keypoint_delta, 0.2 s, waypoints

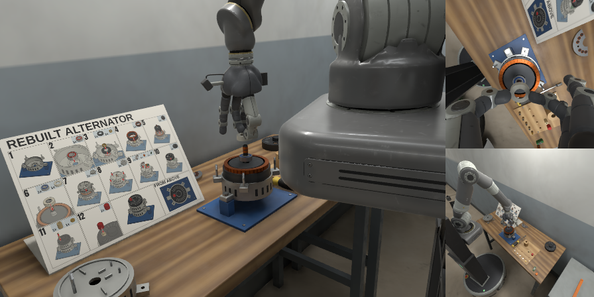R 39 242 833, 0 100 0, -28 0 96, 30, tips 0 -28 158, 30 95 176, 0 26 159, -30 95 176. Base. Camera 433, -2 31 95, 100 7 0

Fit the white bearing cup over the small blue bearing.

R501509499495499514504499485t500504498i500500500m500495498r500500500
